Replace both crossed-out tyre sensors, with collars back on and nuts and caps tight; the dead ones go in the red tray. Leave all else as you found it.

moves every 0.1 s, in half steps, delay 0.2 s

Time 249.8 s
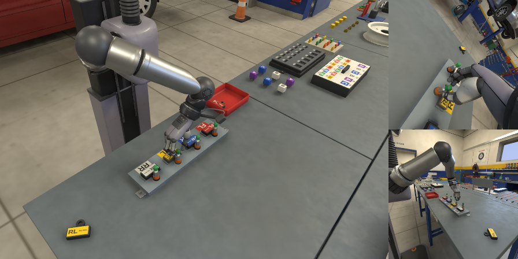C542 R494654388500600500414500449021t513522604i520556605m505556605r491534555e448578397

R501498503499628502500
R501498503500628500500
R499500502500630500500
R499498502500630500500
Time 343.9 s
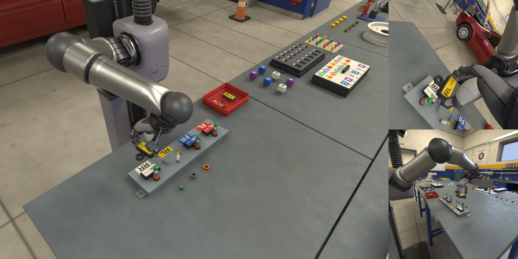C542 R477637378500600500407500536051t513508604i520572605m505572605r492536547e435573397

R550510561500378500500
R543522554501378498500
R536532544500382500500
R525540531500410500500
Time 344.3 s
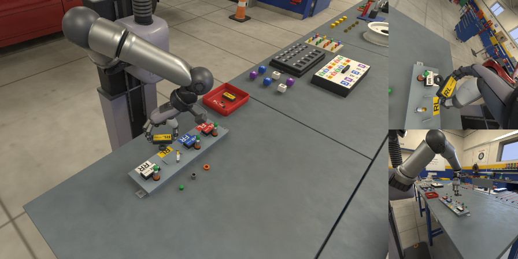C542 R486639388500600500407500463051t513508604i520572605m505572605r492536547e439567402

R515538517500444500500
R506528509501474498500
hold
hold
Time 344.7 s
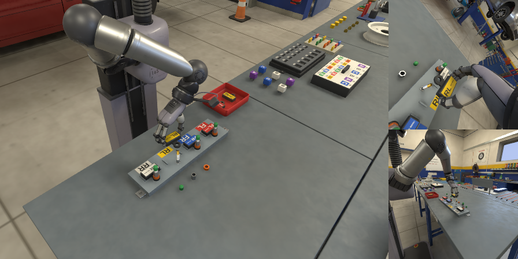C542 R489646392500600500431500428051t513508604i520572605m505572605r492536547e439568402

hold
R502498501
R502500501
R501506503498500499500
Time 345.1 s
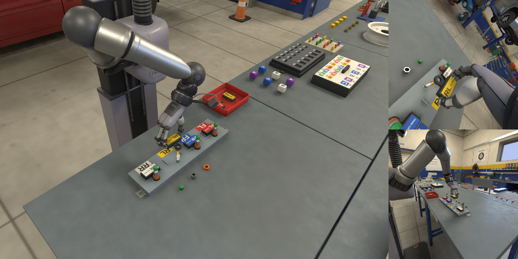C542 R489646392501600500432500427051t513508604i520572605m505572605r492536547e439568402

R498514506496500495500
R497520508493500493500
R497524505491500492500
R498524503493500493500
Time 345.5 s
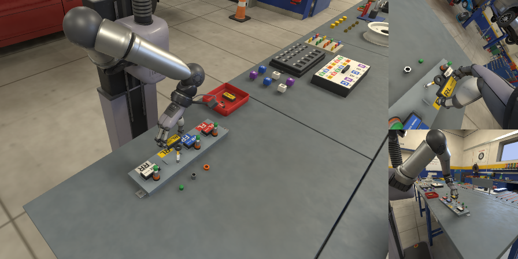C542 R489649393503600498432501427051t513508604i520572605m505572605r492536547e439568401

R501524503495500494500
R501524503
R499526504
R499528504
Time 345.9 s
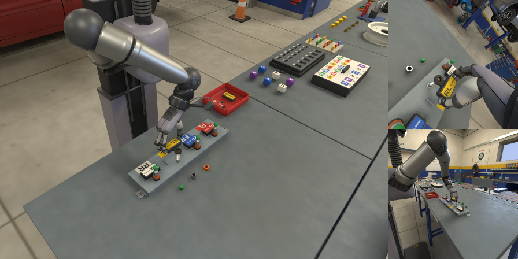C542 R489654393507600494432500427051t513508604i520572605m505572605r492536547e440569401

R501530503
R501532503
R501530503
R502522501501500503500
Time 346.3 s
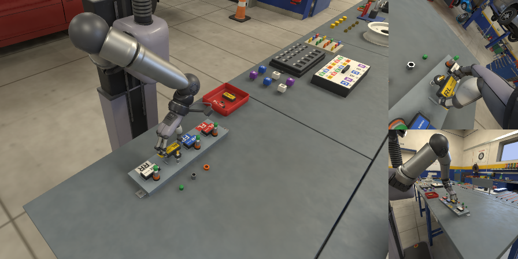C542 R489659393507600494432500427051t513508604i520572605m505572605r492536547e443571400

R502516501502500504500
R506512499505500506500
R506510499509500508500
R506506499509500508500
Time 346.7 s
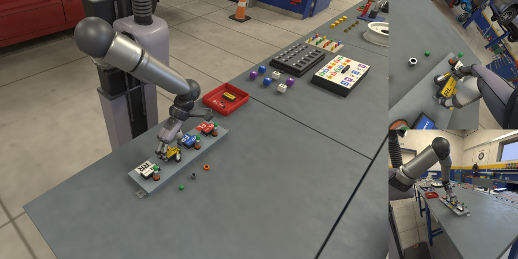C542 R489663393504600496432500427051t513508604i520572605m505572605r492536547e446573399

R504502498505500506500
hold
R502500501502500501500
hold
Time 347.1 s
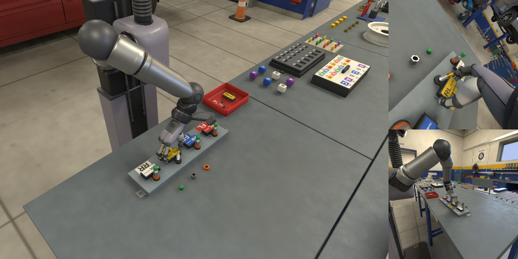C542 R489663392500600500432500427051t513508604i520572605m505572605r492536547e447574398

hold
R502500501500498500500t501509500i500496500m500495500
Rt500503500i500499500m500498500
Rt500499500i500501500m500501500
R502500501500502500500t500498500i500502500m500502500
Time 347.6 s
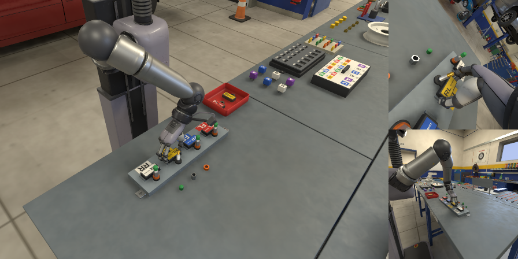C542 R489663392500600500432500427052t513507605i520572605m505572605r492536547e447574398

R501500503500500500500t500497500i500503500m500504500
R501498503t500496500i500505500m500505500
R499492502t500496500i500503500m500506500r500499504
R500482500500502500500i500502500m500504500
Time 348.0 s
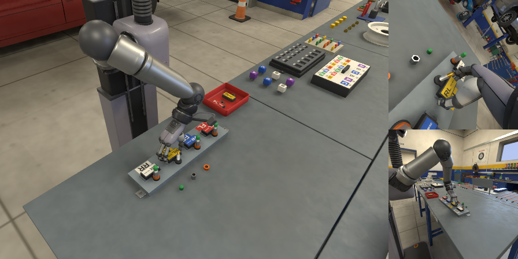C542 R489663392500600500432500427059t513504605i520576605m505575605r492536547e447574398

R501478503m500501500r500500505
R501478503r500499505
R501486503
Rr500499503
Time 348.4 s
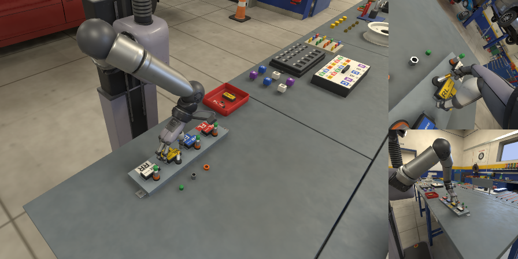C542 R489661392500600500432500427064t513501605i520577605m505579605r492535552e446573399

hold
R502498501
hold
R501494503t500504500i500496500m500495500
R501478503t500512500i500489500m500488500
R502456501i500489500m500488500
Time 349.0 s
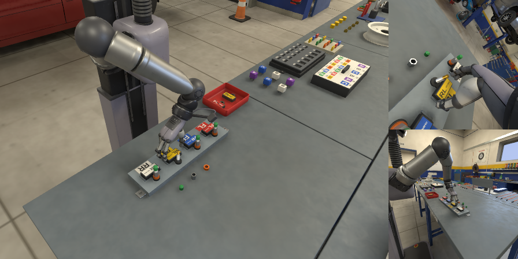C542 R489659392500600500431500427063t513502605i520577605m505577605r492534555e445572399

R507438500500496500500t500511500i500489500m500489500
R517430500500494500500t500503500i500499500m500498500
R547440491500492500500i500497500m500498500
R579460484500490500500
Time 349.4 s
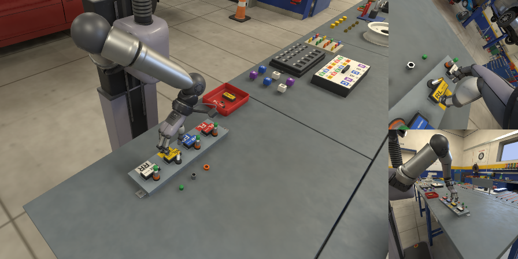C542 R490650392500600500433500426038t513514605i520564606m505564605r492534555e442569401

R605484477500488500500t500505499i499495499m500497499r500500499
R615504477500488500500t500501500i500499500m500499500r499500500
R601528480498488499500t500505500i500497500m500498500r500500499
R578550485498488499500t500499500i500501500m500501500r500500501
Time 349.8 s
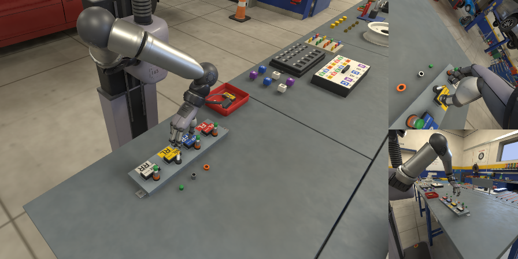C542 R506646388500600501438500422034t513516604i520562605m505563605r492534555e453570403

R547566491498488499500t499500500m500500501
R522572496498490499500t500499500
R507568500498492499500m500499500
R502556501498494499500
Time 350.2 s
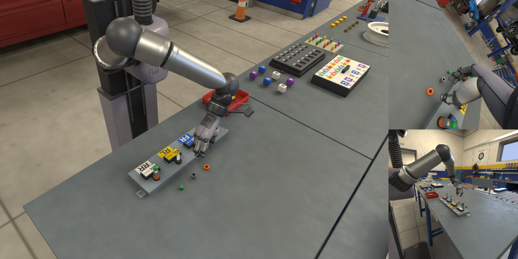C542 R516654386499600500443500418034t513516604i520562605m505563605r492534556e464576403

R501536503
R499516502500498500500
hold
hold
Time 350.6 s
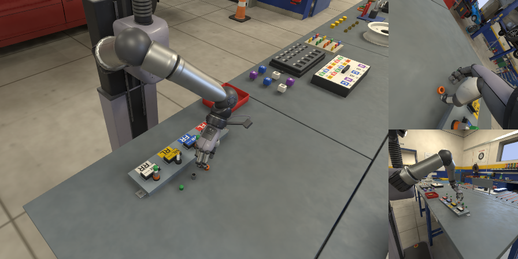C542 R517664386500600500445500416034t513516604i520563605m505562605r492534556e466580402

hold
R501504503
R501512503
R501520503
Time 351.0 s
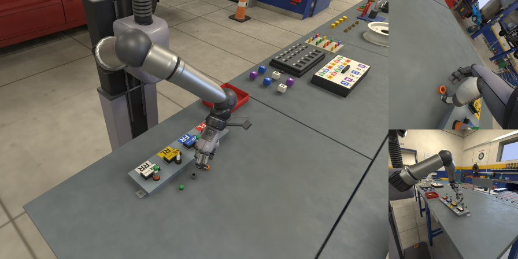C542 R517664386500600500445500416034t513516604i520563605m505562605r492534556e466580402

R501522503
R501520503
R501518503
hold
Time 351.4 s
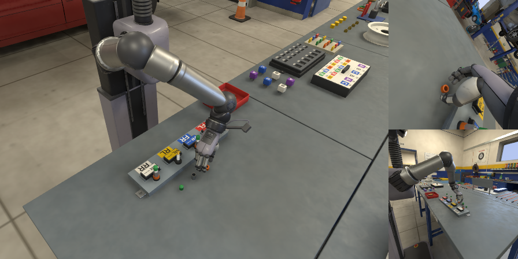C542 R517668386500600500445500416034t513516604i520563605m505562605r492534556e468582402

hold
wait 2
Rt500505500i500496500m500496500
hold
Rt500505500i500496500m500496500
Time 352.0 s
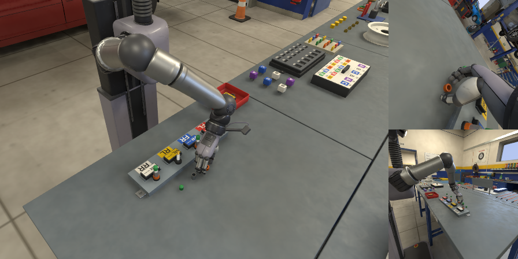C542 R517669386500600500445500416033t513516604i520562605m505562605r492534556e468582402

Rt500504500i500496500m500496500
Rt500504500i500496500m500496500
Rt500504500i500496500m500496500
Rt500504500i500496500m500496500
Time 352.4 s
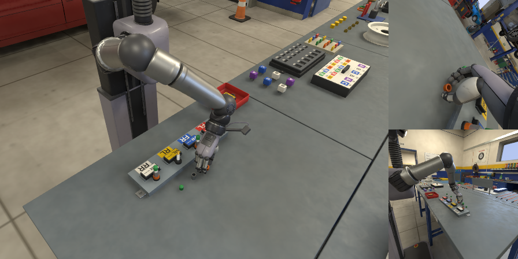C542 R517669386500600500445500416021t513522605i520557605m505556605r492534556e468582402

Rt500504500i500496500m500496500
Rt499504500i500496500m500496500
Rt499504500i500496500m500496500
Rt499500500m501500500
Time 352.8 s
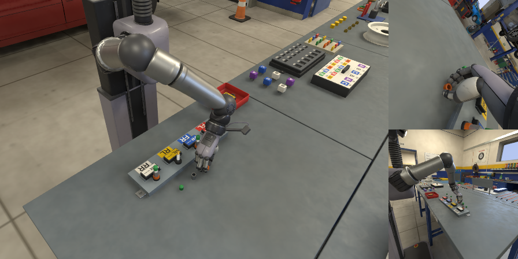C542 R517669386500600500445500416013t513526605i520552605m505552605r492534556e468582402

Rt501505498i500499499m500499499r500500499
Rt501508497i499498499m500497498r500500497
hold
R499488502i499496499m500496499
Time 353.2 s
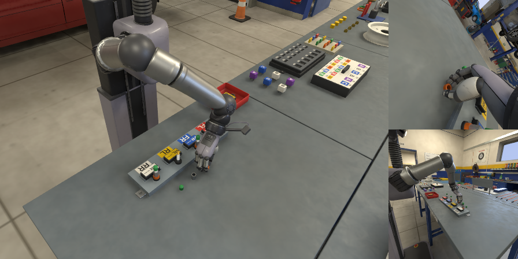C542 R517669386500600500445500416012t513527605i520551605m505551605r492534555e468582402

R499468502r500500498
R501446503r500500498
R501430503r500500498
R498422503
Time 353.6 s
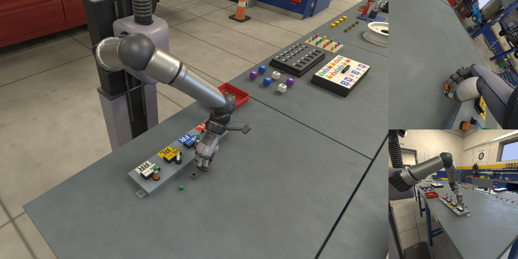C542 R517665386500600500445500416011t513528604i520551605m505551605r492534552e466580402

R491418503r500500498
R473422504
R447430507
R419450508r500501499
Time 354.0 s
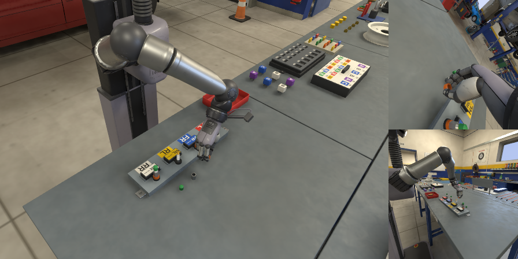C542 R515651386500600500445500416011t513527604i520551605m505551605r492534550e461573403

R398476508500500500500
R402502508
R427522508
R457524507
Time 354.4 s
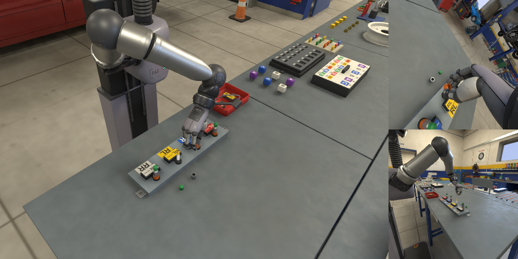C542 R502645387500600500446500416011t513527604i520551605m505551605r492535549e445568402

R482516505
hold
hold
hold
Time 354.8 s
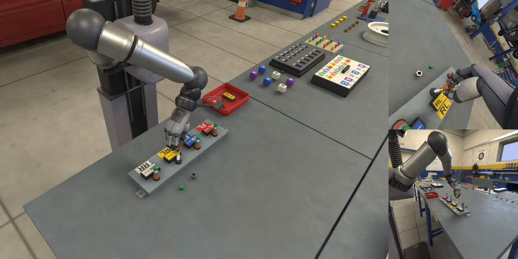C542 R494649388500600500446500416011t513527604i520551605m505551605r492535549e441569401

R501508503
R501516503
R501524503
R502526501
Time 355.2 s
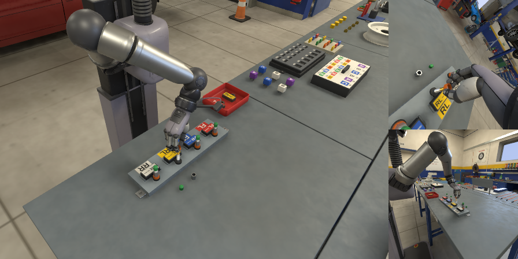C542 R494651388500600500445500416011t513527604i520551605m505551605r492535549e442569401

R502530501
R502534501
R501538503
R499538502
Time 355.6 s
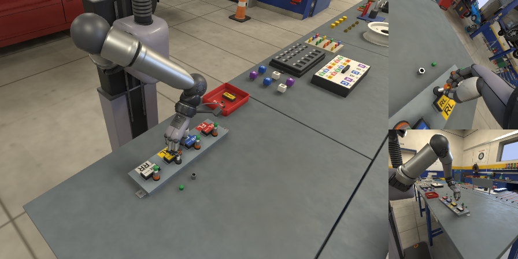C542 R494656388500600500445500416011t513527604i520551605m505551605r492535549e444571399

R499534502
R501526503
R501516503
hold
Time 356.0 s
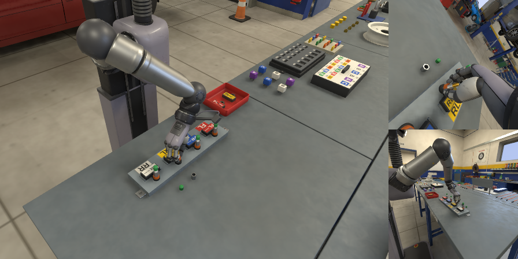C542 R494662388500600500445500416011t513527604i520551605m505551605r492535549e447574398

hold
hold
R502498501500498500500t501503499i500498499m500498499
Rt499500500i500499500m500500501
Rt500499500i500502500m500502500
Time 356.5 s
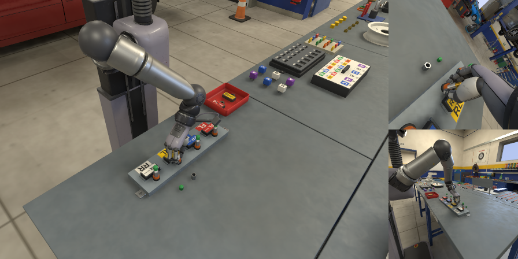C542 R494663388500600500445500416011t513527604i520551605m505551605r492535549e447574398

Rt500498500i500503500m500503500
Rt500496500i500504500m500504500
R501496503t500492500i500508500m500509500r500500502
R501478503r500499504
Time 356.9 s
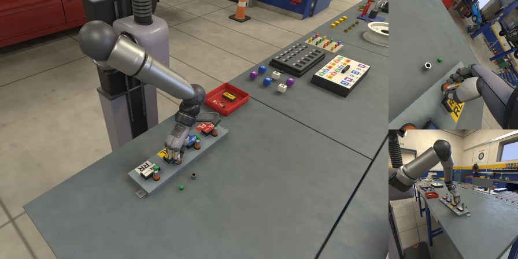C542 R494663388500600500446500416016t513525604i520554605m505554605r492535549e447574398

R501454503500502500500i500506500r500499505
R501434503r500499504
R503424499t500499500i500501500r500500503
R522432481
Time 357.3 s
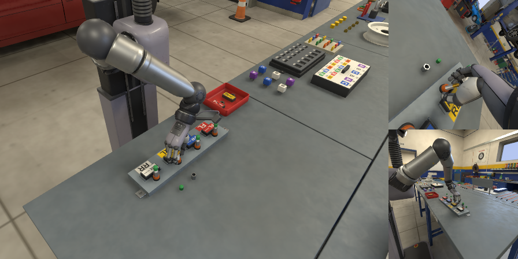C542 R494657388500600500446500416031t513518604i520561605m505561605r492534554e444572399

R544448460
R562484445
R564522442
R548554458
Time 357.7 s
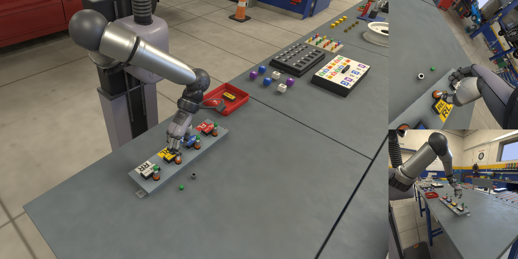C542 R500647382500600500445500416031t513518604i520562605m505561605r492534555e445570401

R529570476
R511568491
R504558498
R501536503
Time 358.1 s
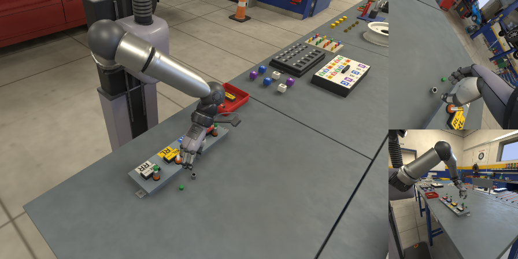C542 R506656376499600500445500416031t513518604i520562605m505561605r492534555e454576399

R501518503
hold
hold
hold
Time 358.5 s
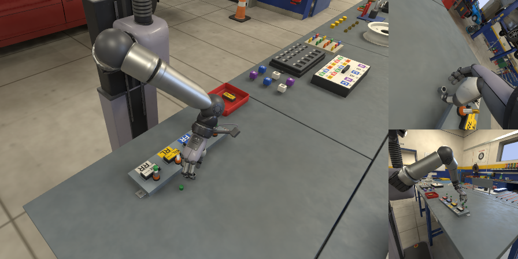C542 R506663376500600500445500416031t513518604i520562605m505561605r492534555e456578398

R499498504
R501496506
hold
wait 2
R500510500
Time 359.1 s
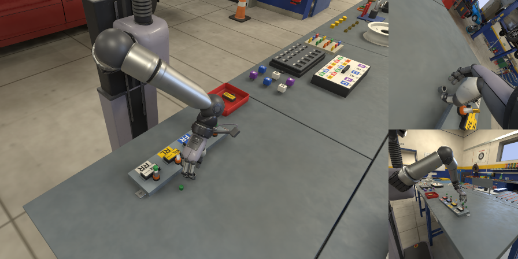C542 R507663376500600500445500416031t513518604i520562605m505561605r492534555e456578398

R500522500
R500530500
R502528501
R501518503
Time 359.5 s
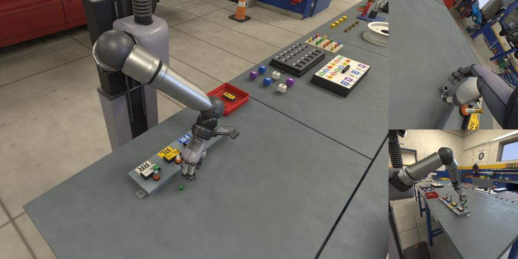C542 R507666376500600500445500416031t513518604i520562605m505561605r492534555e457580398

hold
hold
hold
Rt500504500i500496500m500495500
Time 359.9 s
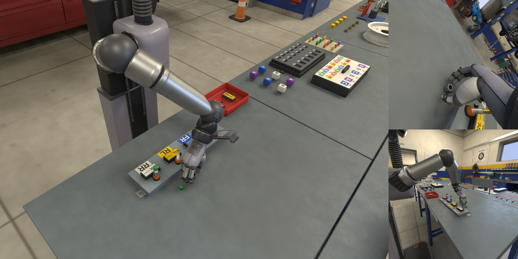C542 R507668376500600500445500416031t513518604i520562605m505561605r492534555e458581397

Ri500495500
Rt500504500m500495500
Rt500504500i500495500m500495500
Ri500495500m500495500
Rt500503500i500495500m500495500
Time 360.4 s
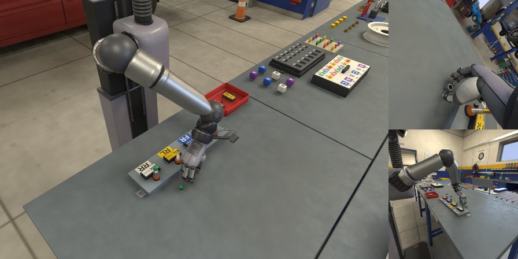C542 R507668376500600500445500416021t513522604i520556605m505556605r492534555e458581397

Rt500503500i500495500m500494500
Rt500504500i500495500m500494500
Ri500495500m500494500
Rt500499500i500495500m500499499
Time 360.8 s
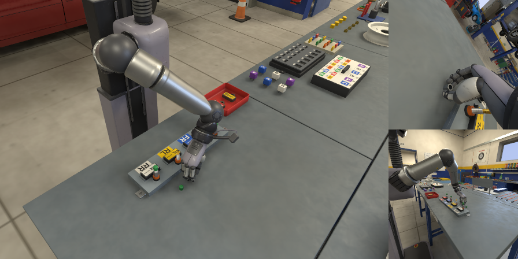C542 R507668376500600500445500416013t513525604i520551605m505550606r492534555e458581397

Ri500495500m500500499
Ri500494500
Rt500505499i499499499m500497499
Rt500508499i499500499m500496499r500500498
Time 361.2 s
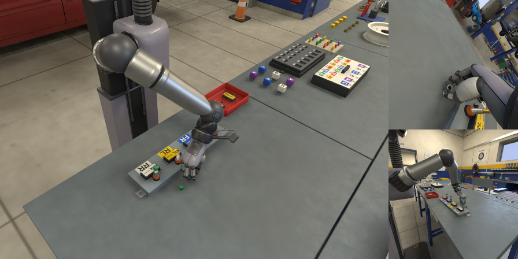C542 R507668376500600500445500416010t513524605i520546606m505548605r492534555e458581397

R499496502t500507499
R499480502i500500499r500500497
R499460502500494500500t500506498i500498499m499495498
R501442503500470500500r500500498
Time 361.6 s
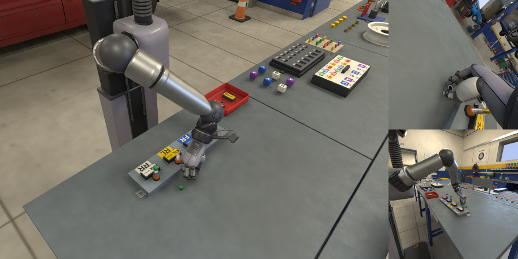C542 R506667376500600500445500416008t513526605i520546605m506548606r492534553e457580397

R501434503500440500500r500500498
R498428503500414500500
R493426507500396500500r500501498
R481426521500388500500t500507499m500495498
